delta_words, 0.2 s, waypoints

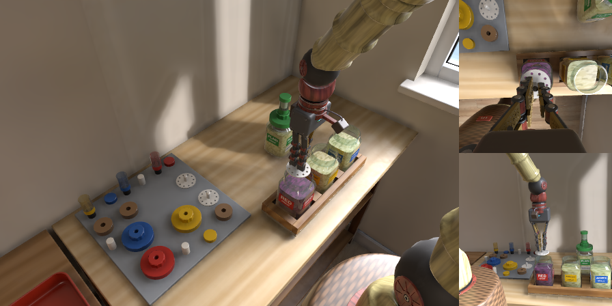R 183 631 621, -1 100 0, 70 1 71, 9. Base. Camera 854, -1 70 72, 100 1 0

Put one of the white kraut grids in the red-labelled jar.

R right 7 down 3 tipright 1 close 9 B501500500
